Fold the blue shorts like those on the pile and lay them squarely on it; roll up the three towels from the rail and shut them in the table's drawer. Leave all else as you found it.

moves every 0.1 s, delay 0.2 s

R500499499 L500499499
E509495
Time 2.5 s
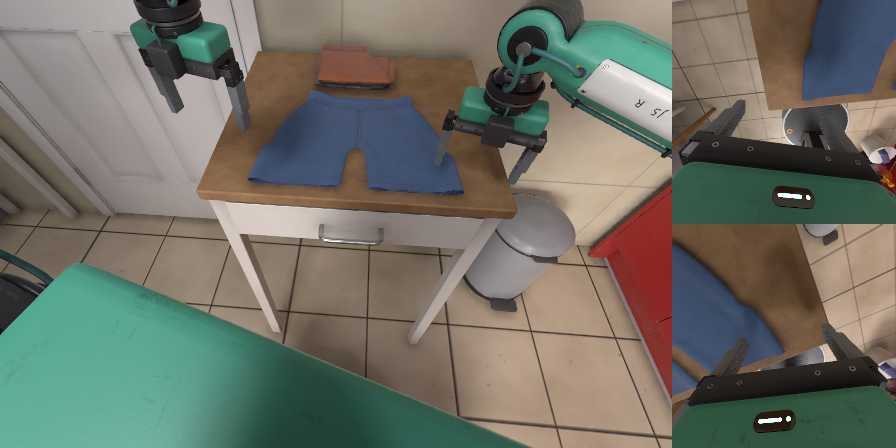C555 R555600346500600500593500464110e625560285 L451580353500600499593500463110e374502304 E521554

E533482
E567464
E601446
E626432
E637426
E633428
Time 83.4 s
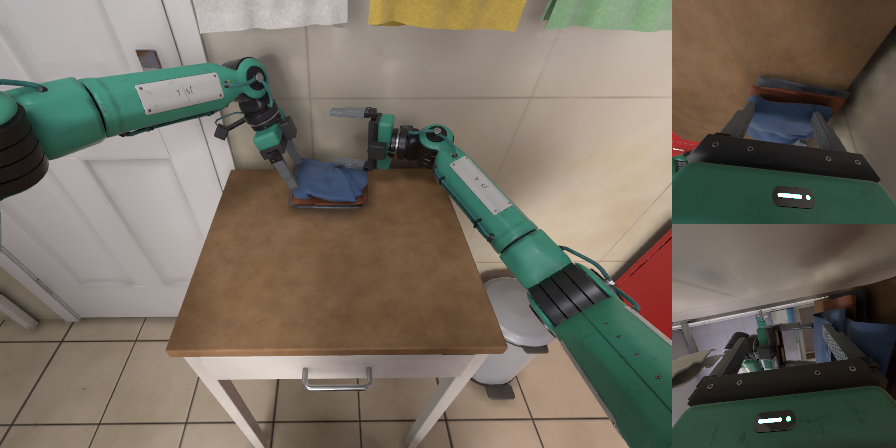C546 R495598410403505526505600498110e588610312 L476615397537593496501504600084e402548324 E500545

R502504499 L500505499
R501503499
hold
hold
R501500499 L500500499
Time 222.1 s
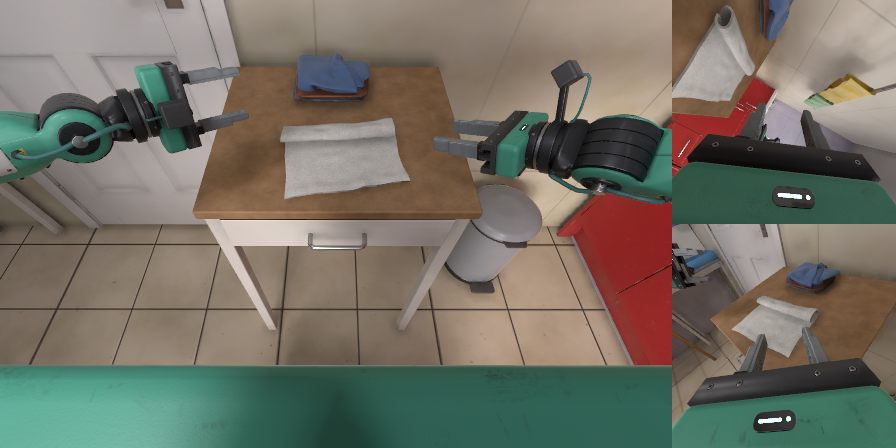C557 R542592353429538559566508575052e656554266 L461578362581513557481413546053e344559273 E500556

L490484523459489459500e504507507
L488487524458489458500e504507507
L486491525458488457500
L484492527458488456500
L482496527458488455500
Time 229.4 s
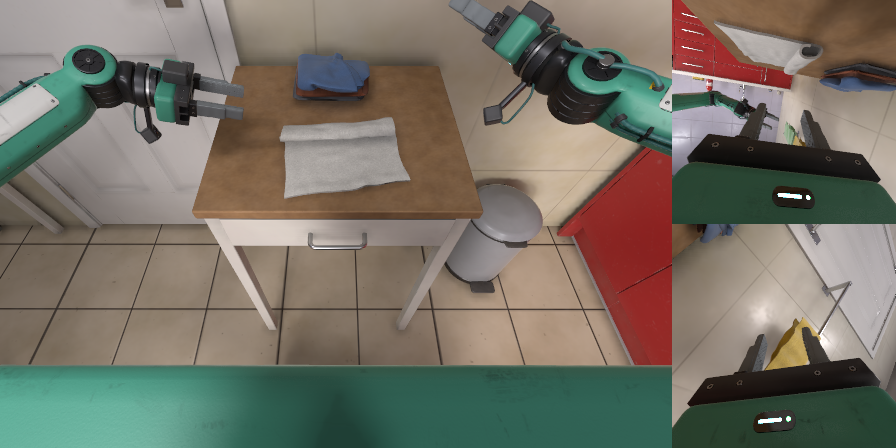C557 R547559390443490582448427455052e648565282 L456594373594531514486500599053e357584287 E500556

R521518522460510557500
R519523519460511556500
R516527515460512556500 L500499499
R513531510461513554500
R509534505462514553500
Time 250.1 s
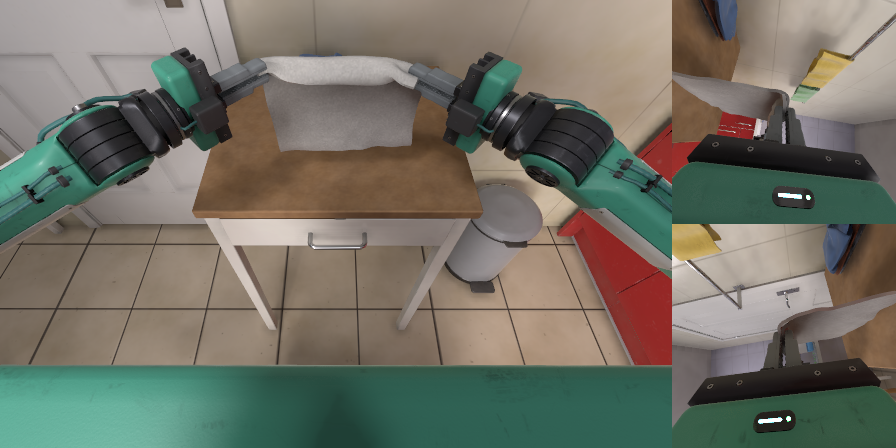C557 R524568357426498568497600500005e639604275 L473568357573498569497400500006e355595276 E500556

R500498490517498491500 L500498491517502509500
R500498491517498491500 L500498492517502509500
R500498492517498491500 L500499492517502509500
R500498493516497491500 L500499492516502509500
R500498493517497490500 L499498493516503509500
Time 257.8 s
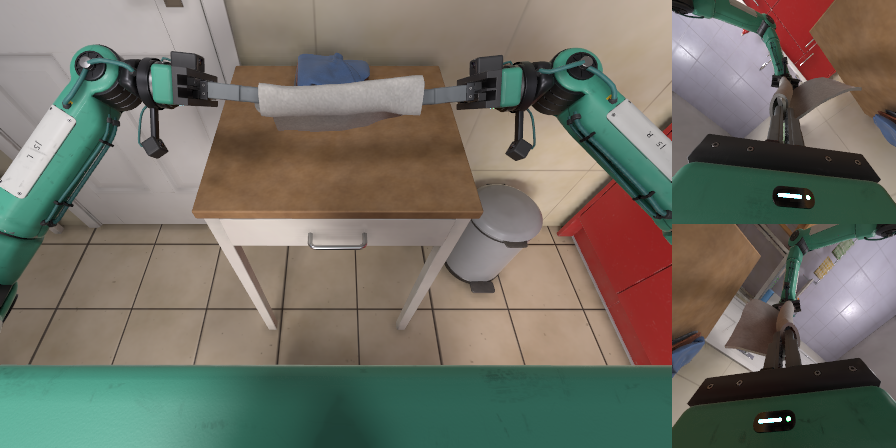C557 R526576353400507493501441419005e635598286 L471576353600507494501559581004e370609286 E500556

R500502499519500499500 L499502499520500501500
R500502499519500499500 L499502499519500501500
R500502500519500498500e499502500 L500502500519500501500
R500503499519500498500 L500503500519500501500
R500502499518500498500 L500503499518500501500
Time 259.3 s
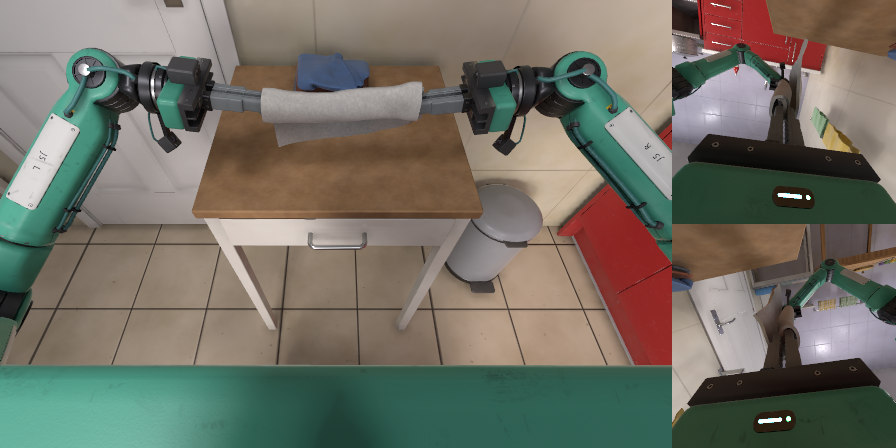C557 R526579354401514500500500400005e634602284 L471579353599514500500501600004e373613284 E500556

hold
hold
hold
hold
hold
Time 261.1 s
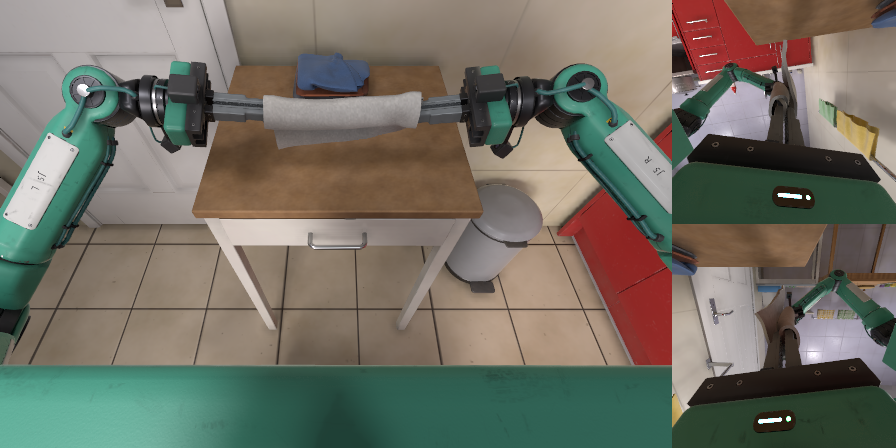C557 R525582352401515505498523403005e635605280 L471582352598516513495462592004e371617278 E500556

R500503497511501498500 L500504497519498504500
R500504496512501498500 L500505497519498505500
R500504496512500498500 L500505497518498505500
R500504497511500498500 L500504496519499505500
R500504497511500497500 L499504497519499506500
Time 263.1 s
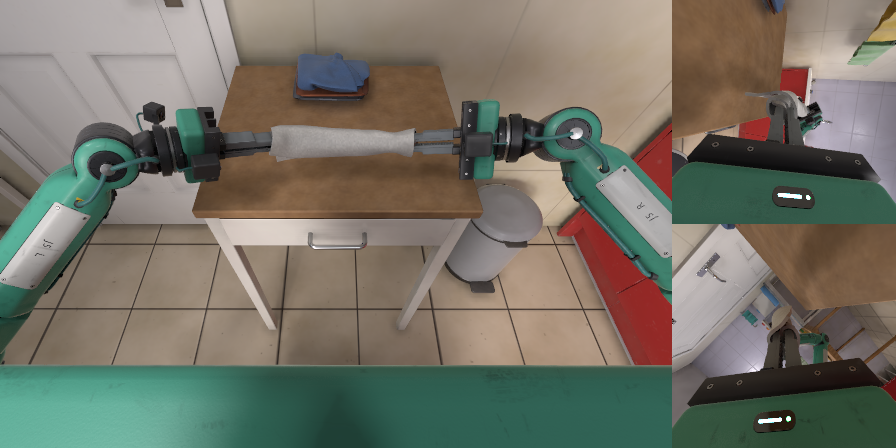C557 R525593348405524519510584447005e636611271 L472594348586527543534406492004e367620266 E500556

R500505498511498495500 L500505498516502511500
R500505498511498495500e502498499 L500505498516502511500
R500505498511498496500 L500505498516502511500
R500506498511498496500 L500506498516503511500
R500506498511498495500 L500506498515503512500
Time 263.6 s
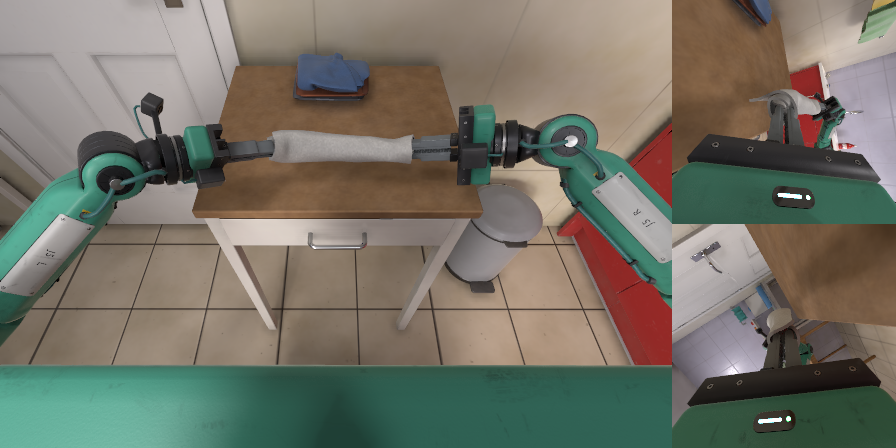C557 R525596348406527521518592466005e636611270 L472597347582531548550421465004e365618265 E500556

R500505498511498495500 L499505499515503512500
R501505498511497495500 L499505499515503512500
R500506498511497495500 L500506498515504512500
R500506499511497494500 L500506498515504512500
R500505499510497495500 L500505498514504512500
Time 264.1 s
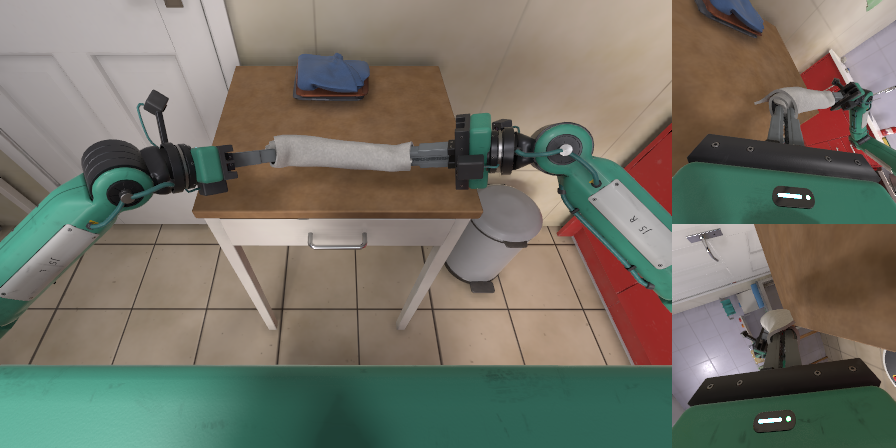C557 R525599347407530523527595485005e636612269 L472600347578534552561445443004e363616264 E500556

R501505498509497495500 L500504499513504511500
R500505498508497496500 L500504499511503510500
R500503499506498497500 L499503499508502507500
R500501499504499498500 L500502499505502504500
L500500499502501502500
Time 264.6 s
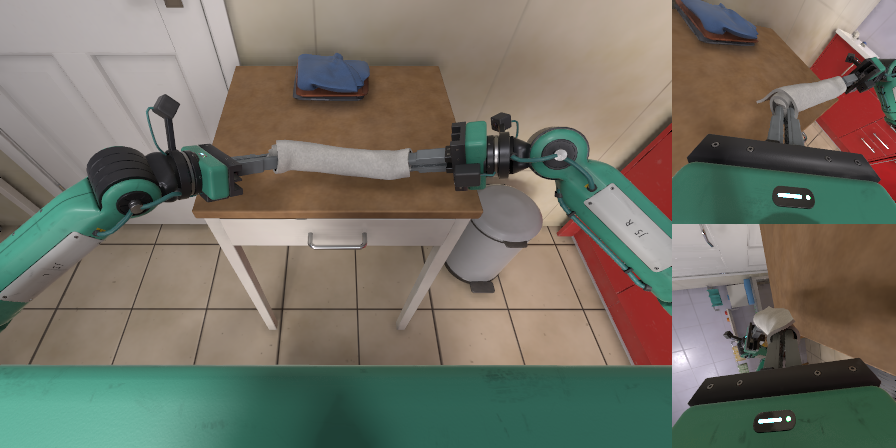C557 R525603347409534523535593503005e636612269 L472603347575537555565474429004e361613265 E500556

hold
hold
hold
L500499499501500500500
R500500500501500499500 L500500499
R500501500 L500502500501501501500
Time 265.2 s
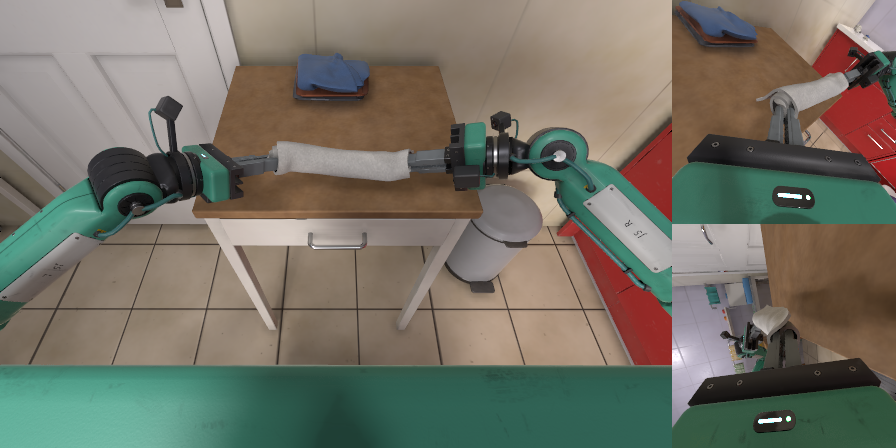C557 R525603347409534524536593504005e636612269 L472603347575538555565476428004e361613265 E500556

R500504500501499498500 L500504501502501503500
R500507501502499497500 L500507501503502505500e497494505
R500509503502499497500 L500510502503502506500e495490507
R500510503502499496500 L499511503503503507500e495488508
R500511503502499495500 L500511503504503508500e496489507
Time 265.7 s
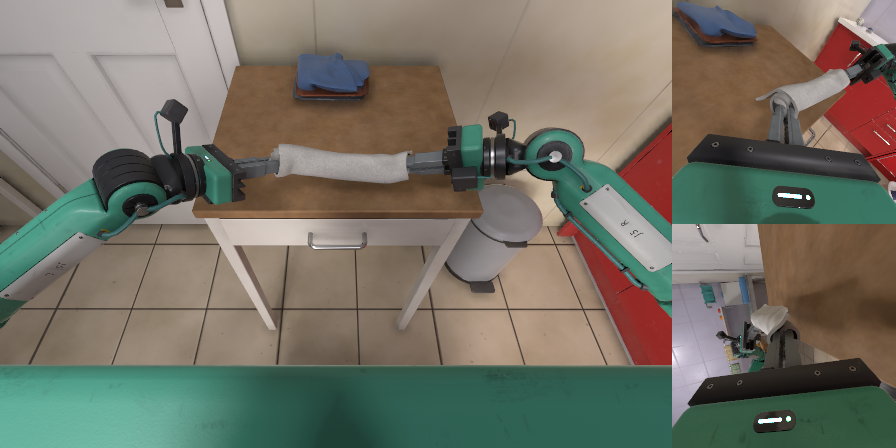C557 R525605348410537524539592506005e636612269 L472606347574540554564481426004e360612266 E500556

R500512503502499495500 L500511502504503508500e497490508
R500512503502499496500 L500512502504503507500e497491507
R501511503502499496500 L500512503503504507500e497491508
R500510503502498495500 L500511503503504507500e498490508
R500510503502498495500 L500510502503503507500e498491508
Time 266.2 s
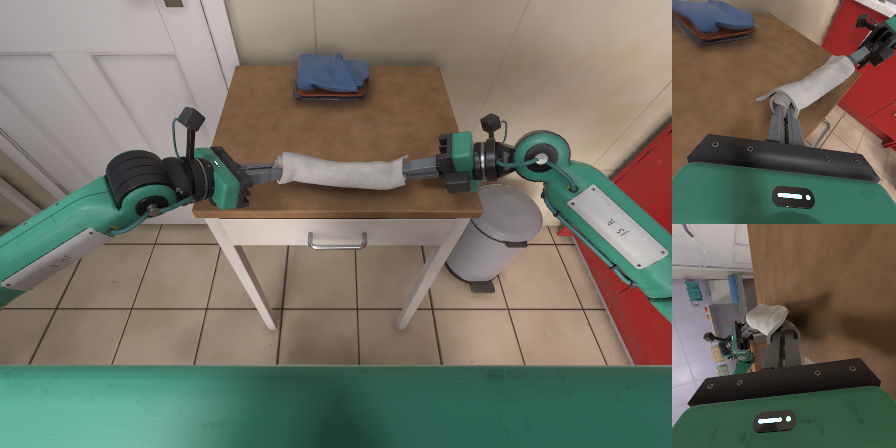C557 R525612350413543523546588510005e634613271 L472613349572546552561495421004e358606270 E500556

R500508502502499497500 L500508502503503505500e498492507
R501505501501500498500 L500506501502502504500e498493506
R500502500 Le499495504
hold
R500500499
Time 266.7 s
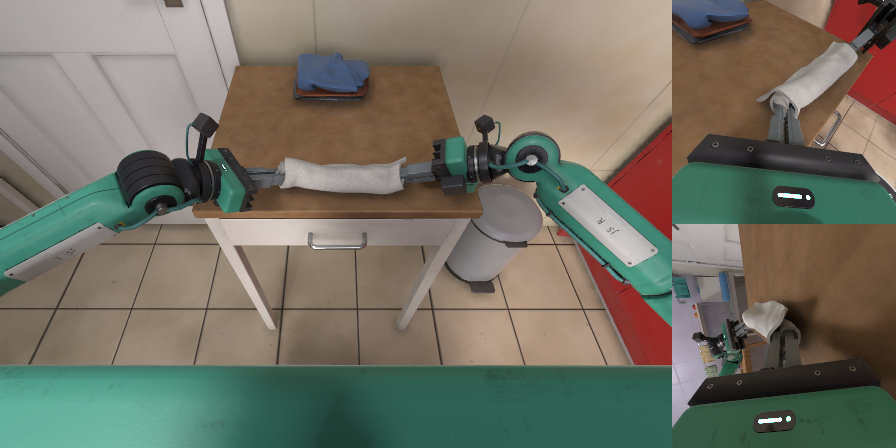C557 R525616351414547523550586513005e634613272 L472617351570550551558503418004e357602273 E500556

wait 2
R500499499500500500510 L500500499500500500510
R500499499500500500505 L500500499500500500506
hold
R500499499501500499497 L500499499501500500497
hold
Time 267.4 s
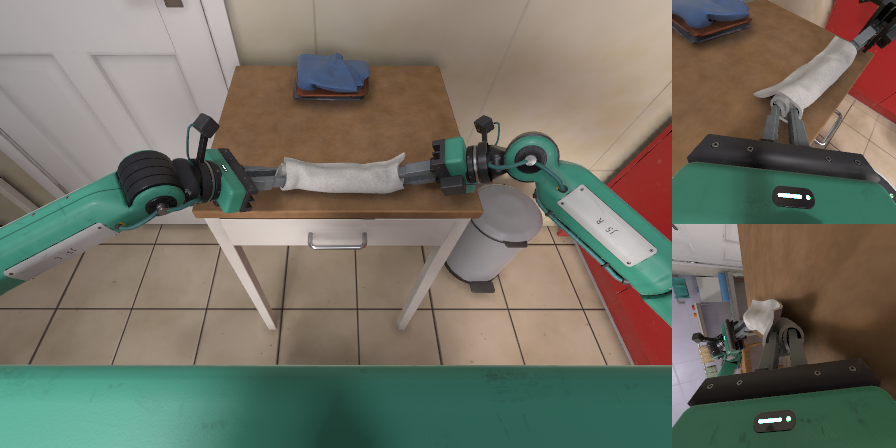C557 R525616351415547523550586513010e633613272 L472617351570550551558503419010e357602273 E500556

R500499499500500500503 L500499499500500500504
hold
hold
hold
hold
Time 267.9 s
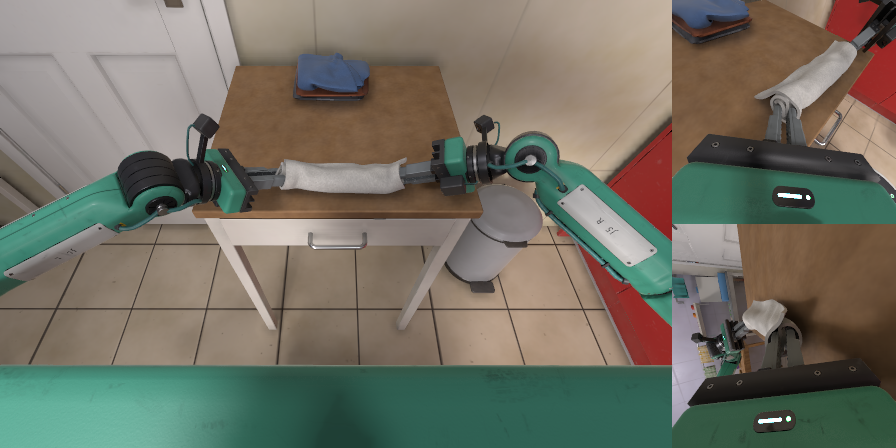C557 R525616351415547523551585513009e634613272 L472617351570550551558503419008e357602273 E500556

R501499499 L499499499
R502499499 L498498499
R504498499 L497498498
R505497499 L496498497
R506497498 L494498497e494490498
R507497498 L493497497e492487498
R509497498 L492496497e492487497
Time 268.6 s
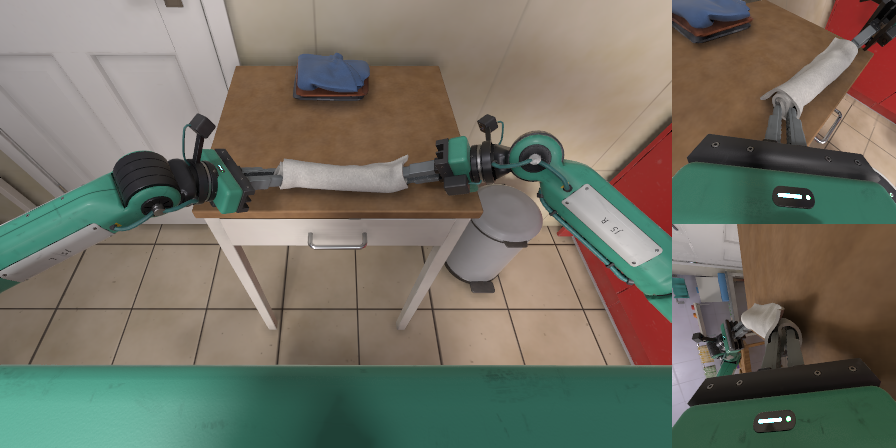C557 R527616351415547523551585513009e634612271 L471617350570550551558503419008e356601272 E500556

R510496498 L491496496e491487496
R510496498 L490497496e491485495
R511496498 L489496496e490483494
R512496498 L488496496e489480494
R513496497 L488496495e490479495
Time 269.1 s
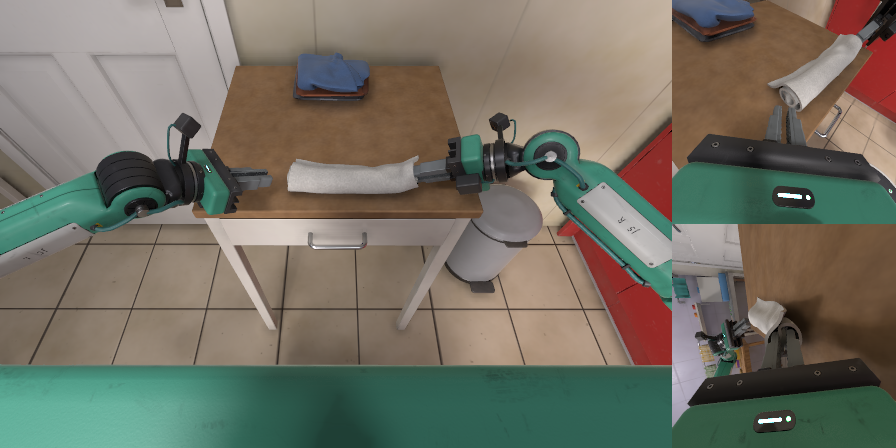C557 R532615350415547523551585513009e638610268 L465616349570550551558503419008e350592269 E500556

R510496498 L491497496e492483496
L495498498
R501499499
hold
hold
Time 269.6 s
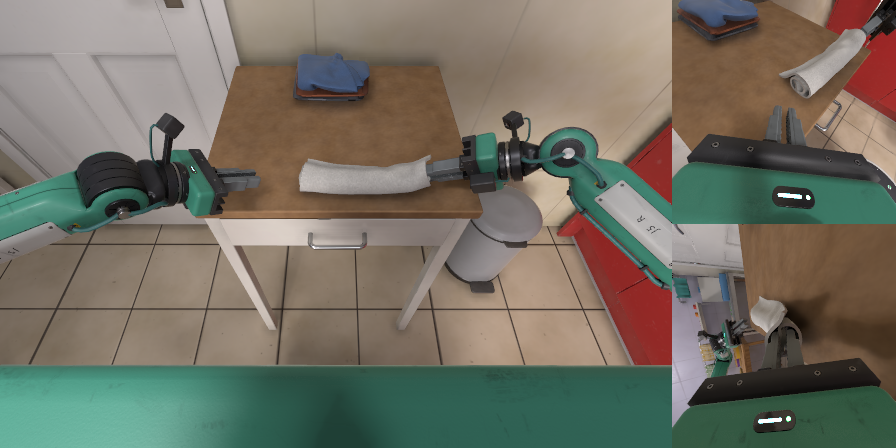C557 R536613350415547523550585513009e640608266 L462615347570550551558503418008e347585267 E500556

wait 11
R500501499500500500505
R500504499
R500506499
R500506499
R501504499
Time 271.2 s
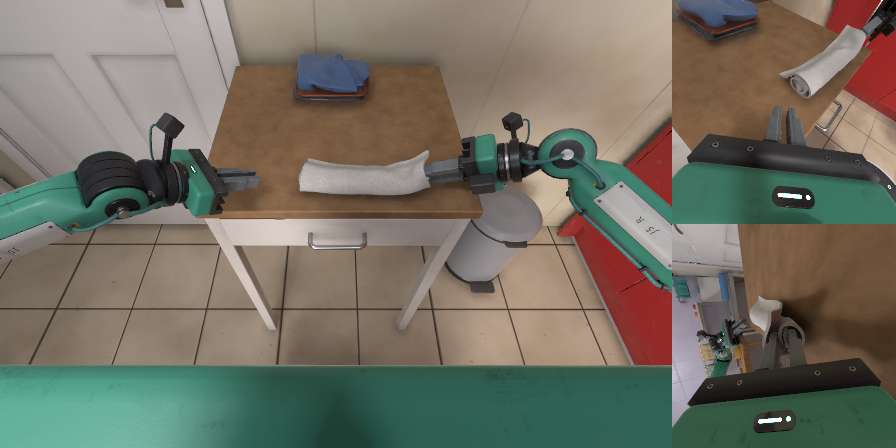C557 R536615350415547523551585513014e640609266 L462615348570550551558503418008e347585267 E500556

R502502499
R507500499
R513499499
R519497498
R522497497
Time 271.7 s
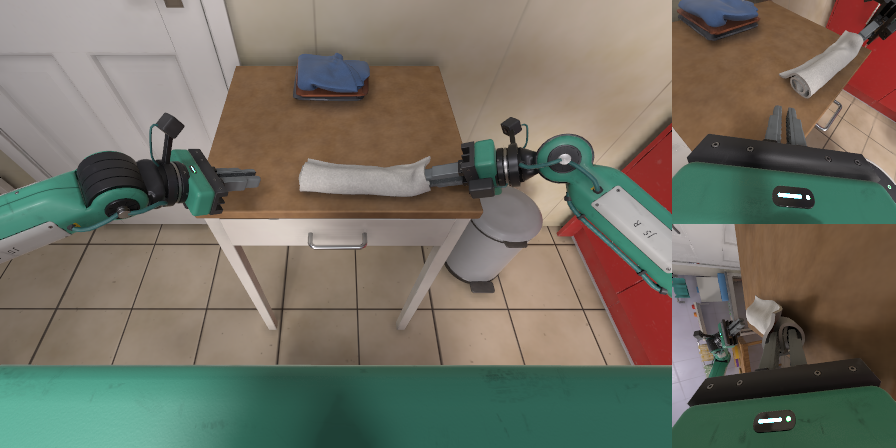C557 R538616350415547523551585513014e641608264 L462615347570550551558503418008e347585267 E500556

R515498497
R505499498
hold
hold
hold
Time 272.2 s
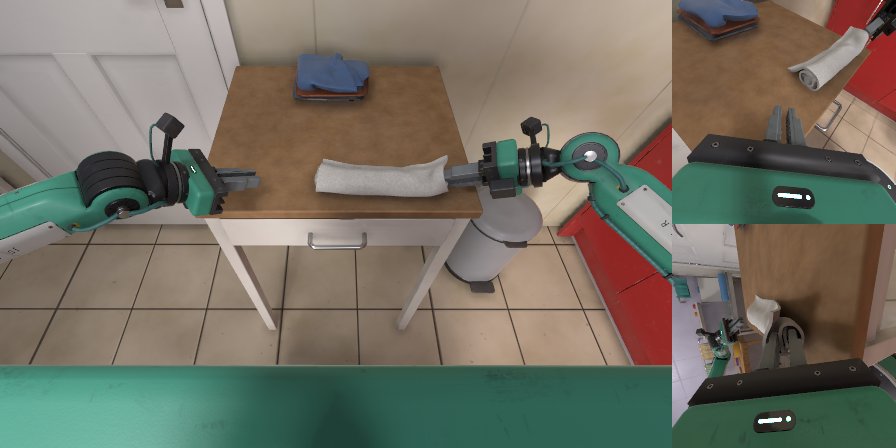C557 R545616349415547523550585513014e644606261 L462615348570550551558503418008e347585267 E500556

R498499499 L502497499500500500492
R496499500 L504494500
R491499500 L507489501
R487499500 L511486501
R484499500 L514488501
R483499501 L516492502
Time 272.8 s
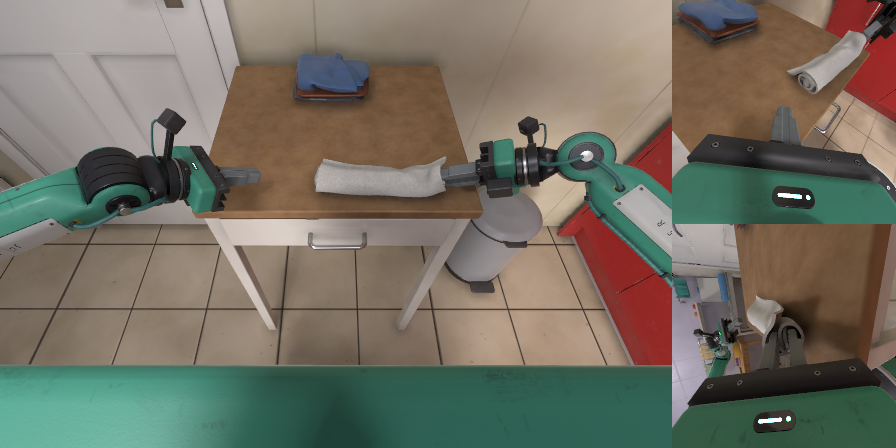C557 R542616350415547523551585513014e642607263 L464612348570550551558503419000e348586270 E500556

R483499501 L518496502
R483499500 L519499501
R482499500 L520500501
R482499500 L521500501
R483499501 L521501501
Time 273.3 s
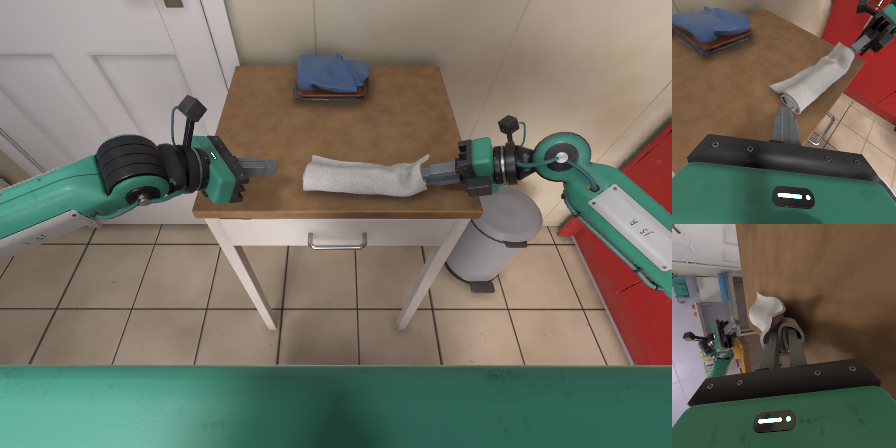C557 R534616350415547523551585513014e639610267 L472609349570550551558503418000e353590276 E500556

R486499501 L519502500
R489499500 L515502500
R494499500 L510501500
R497499499
hold
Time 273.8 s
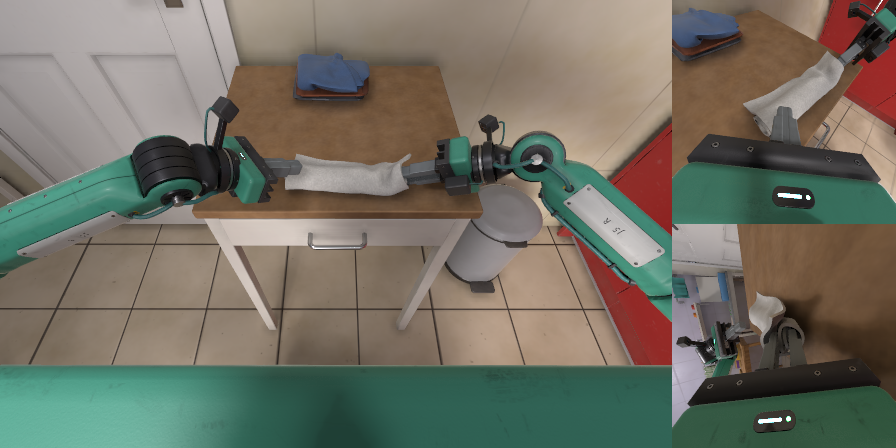C557 R526616351415547523551585513014e634612271 L482610350570550551558503418000e360597284 E500556

hold
hold
L501500500
L501502501
L502503503
L502503503
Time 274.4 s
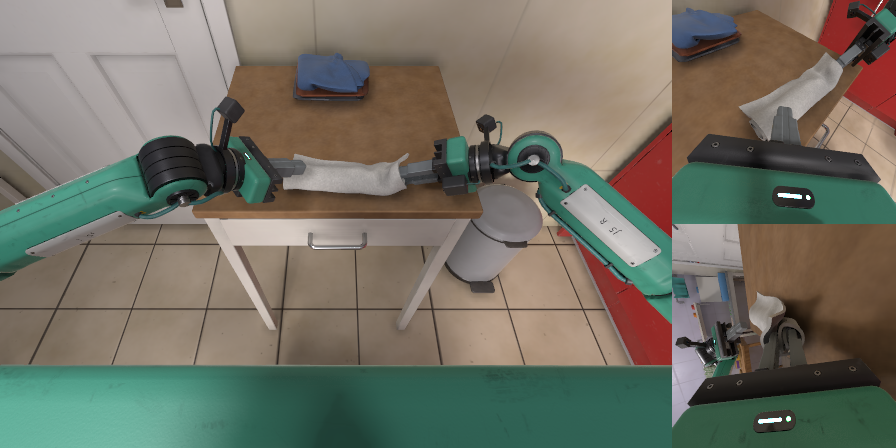C557 R525616351415547523551585513014e634613272 L483611351570550551558503418000e362598285 E500556

L502503502
L501504501
L500504501
L500504500
L500504499
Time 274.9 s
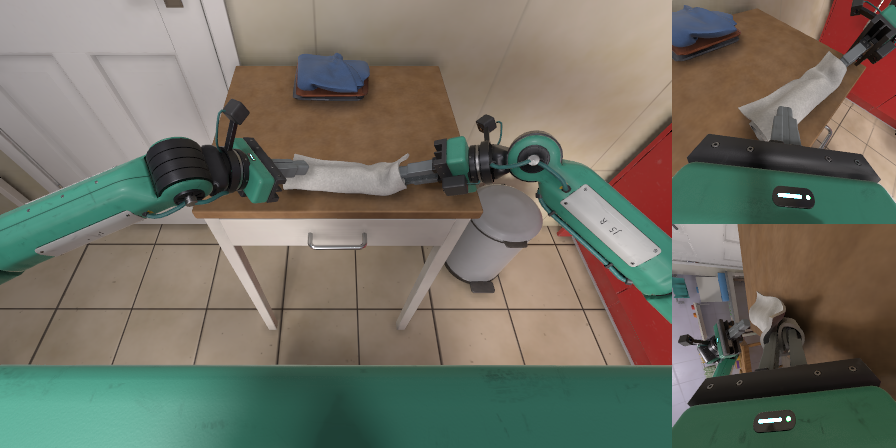C557 R525616351415547523551585513014e634613272 L484613352570550551558503418000e363599285 E500556

L500505499
L500505499
L500505499
L500505499
L500505499
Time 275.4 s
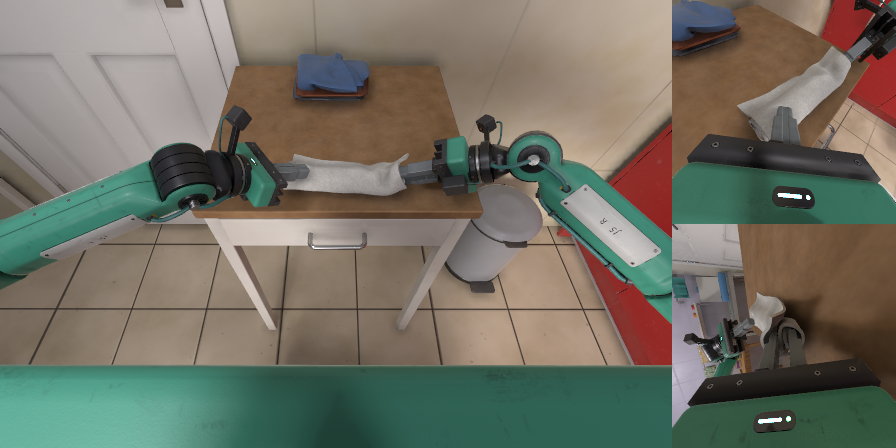C557 R525616351415547523551585513014e634613272 L484616352570550551558503418000e363600285 E500556

L499505499
hold
L500499499
hold
hold
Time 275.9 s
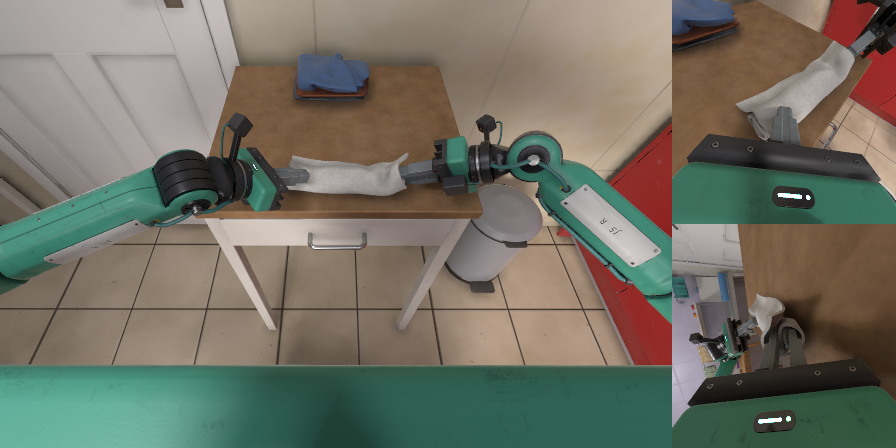C557 R525616351415547523551585513014e634613272 L484618352570550551558503418000e363601284 E500556

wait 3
L500499500
R502499499
R504499499
R507499499
R509498498
R510498498
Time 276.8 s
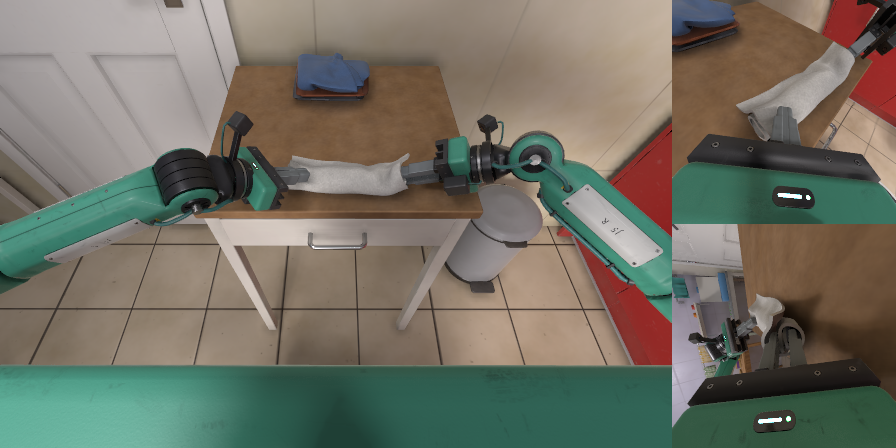C557 R527616351415547523551585513014e635612271 L484618352570550551558503418000e363601284 E500556

R511498498
R512497498
R513497498
R513497498
R512497498
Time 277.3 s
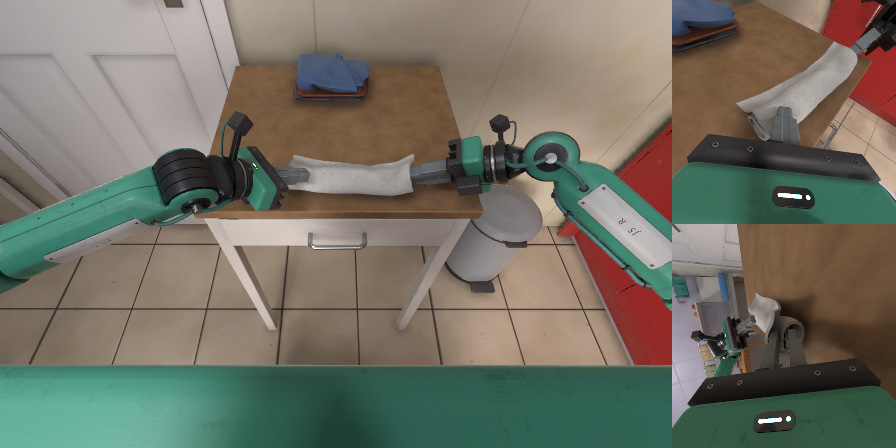C557 R532615350415547523551585513014e638610268 L484618352570550551558503418000e363601284 E500556

hold
R502499499
R500499499
hold
hold
R500499499 L500498499
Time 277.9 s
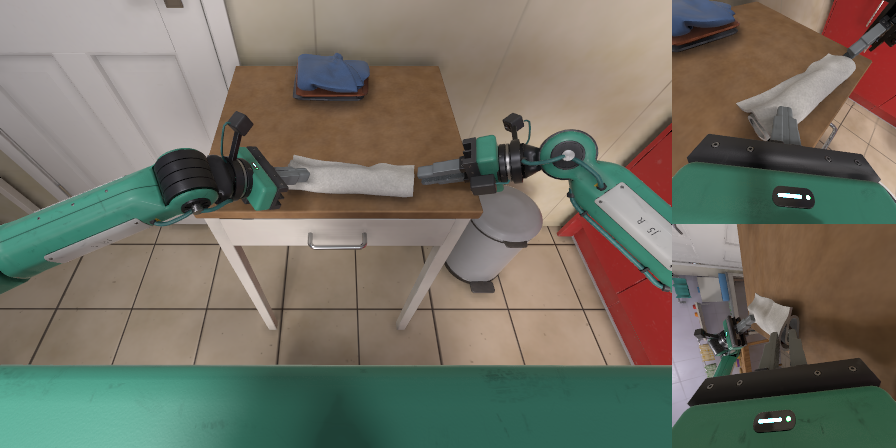C557 R537614350415547523550585513014e640608266 L484618352570550551558503418000e363601284 E500556

R502498499 L499496499
R504496498 L499492499
R505494498500501501500 L499488499
R506492498499502501500 L498484499
R506490498499502502500 L496482499499500499500
R505488499499502503500 L494481498499499498500
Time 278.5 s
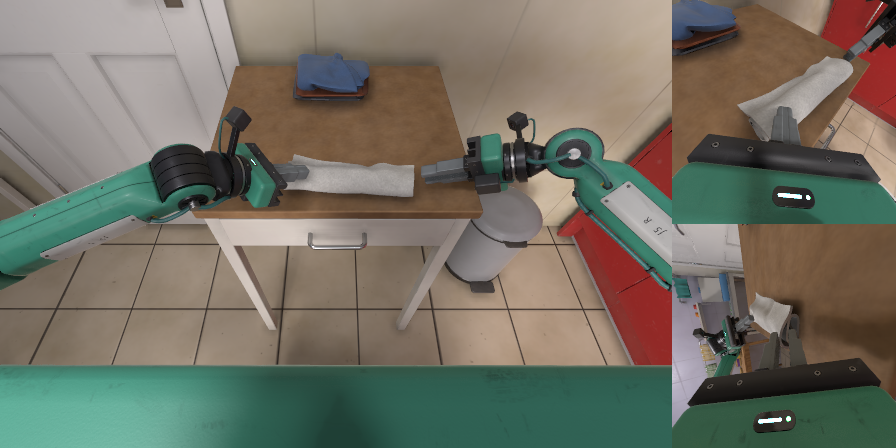C557 R538613349415547523550586513014e641607265 L484615352570550551558503419000e363600285 E500556

R504486499498503504500 L491481498498498496500
R504484499497504505500 L485481497497497494500
R503482499496505506500 L479480497496496491500
R503480500495506508500 L474480496494494488500
R502478500494506510500 L470480496493494486500
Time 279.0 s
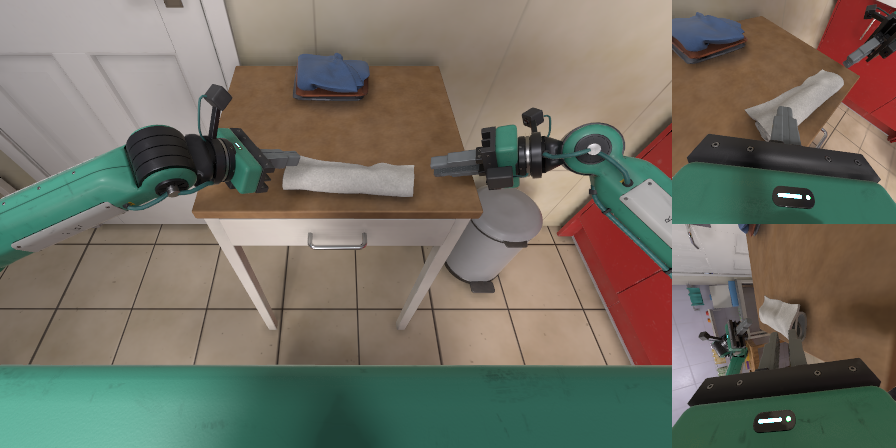C557 R541606349413542526545589506014e644604262 L478605352571547552561496421000e357593281 E500556

R502478500494506511500 L469482496494494486500
R501480500495505510500 L471484497494494487500
R500486500496504507500 L478489498495496490500
R500491500497502505500 L486493499497498494500
L493496499499499497500
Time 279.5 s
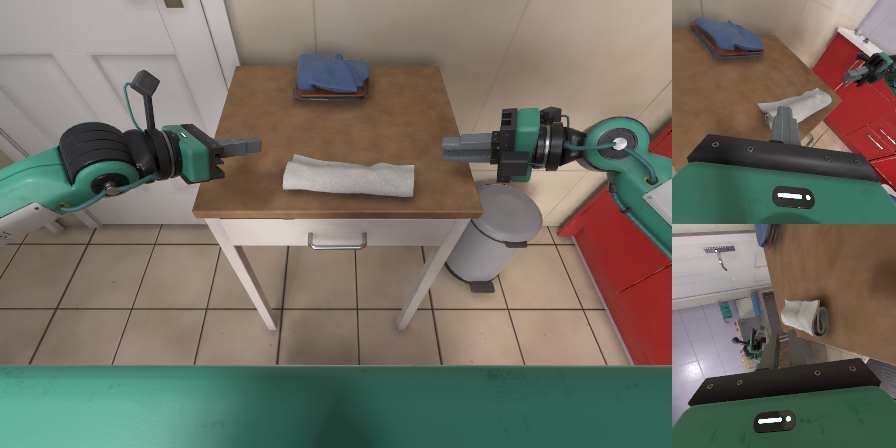C557 R542596350410531531530595493014e645604260 L465596350575537555565474429000e347586268 E500556

R500498500
hold
hold
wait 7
R500499499500501500500
hold
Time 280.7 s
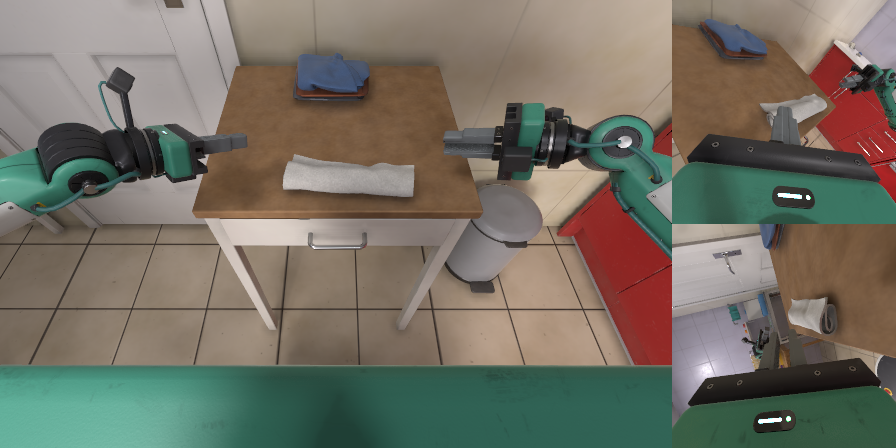C557 R542594350409528532526596490014e645604260 L461594350576534556565468431000e345583264 E500556

hold
R500495500495500503508 L500495500496501494522
R499490502491500507500 L500491501491502489500
R498487503489500509500 L499489503489502487500
R497488502488500509500 L499488502489503487500
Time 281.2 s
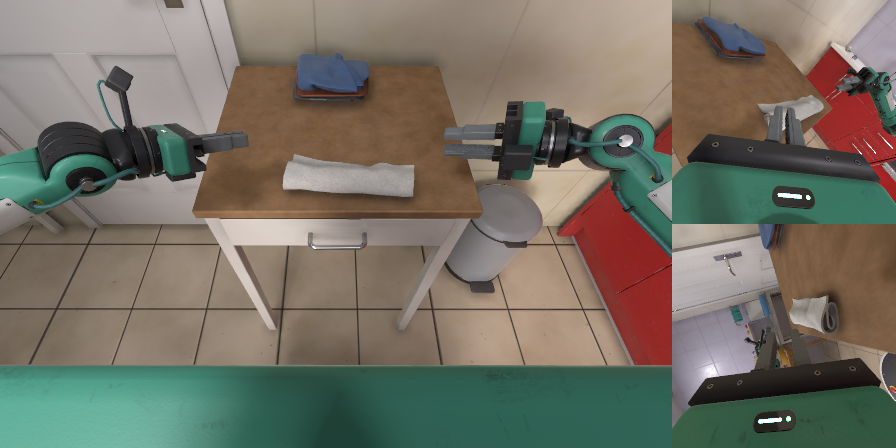C557 R542593350409526532523596485022e645604260 L461593351578532554562462432017e345583264 E500556

R498488502487500508500 L499487502488503487500
R498488502487500508500 L499487502488503487500e507520501
R498488503488500508500 L499487502488503487500e512533501
R498488503488500508500 L499488502487504488500e513533502
R498488502488499508500 L499488502487505489500e511524505
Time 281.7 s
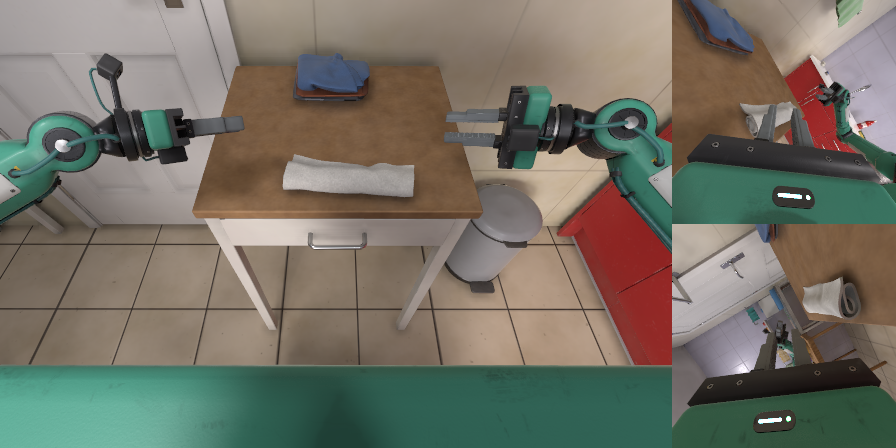C557 R541587352405519526508593464022e643605263 L460587352587523544547435440022e346584265 E500556

R498488502487499508500 L499487502487505489500e512522506
R498488502487499507500 L499488502487504489500e514523507
R498487502487499507500 L499487502486505489500e516524508
R498488502487498508500 L499488502485506490500e516522510
R498488503487498508500 L499488502485506490500e514516511
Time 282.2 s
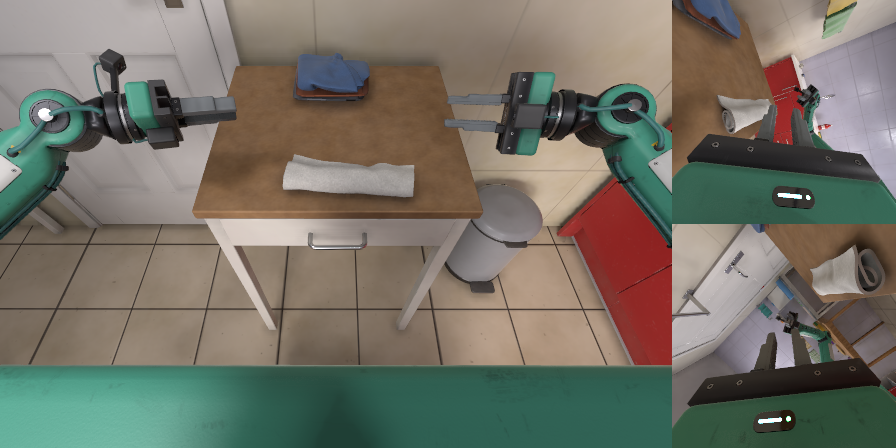C557 R540581354403512521497582443022e641606267 L459581354594513532527415456022e352598266 E500556

R498489503487498507500 L499488503485506491500
R498488502487498506500 L499487502485506491500
R499487502487497506500 L499488502485506492500
R499489502487497506500 L498488502485506492500
R499493501492498504500 L499492501491504495500
